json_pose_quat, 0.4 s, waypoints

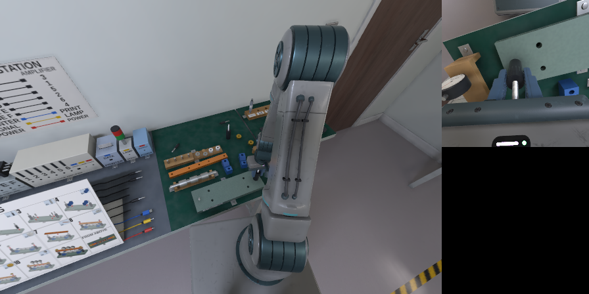R 371 -84 71, 0 0 -100, -3 100 0, 26. Base. Head -9 52. Camera -2 139 771, 61 -9 -78, -15 -99 0
{"arm": {"position": [0.371, -0.084, 0.071], "rotation": [0.001, -0.014, 1.000, 0.000], "gripper": 0.026}, "base": [0.000, 0.000, 0.000], "head": [-0.149, 0.900]}

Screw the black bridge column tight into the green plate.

{"arm": {"position": [0.369, -0.085, 0.071], "rotation": [0.001, 0.455, 0.890, 0.000], "gripper": 0.000}, "head": [-0.146, 0.900]}
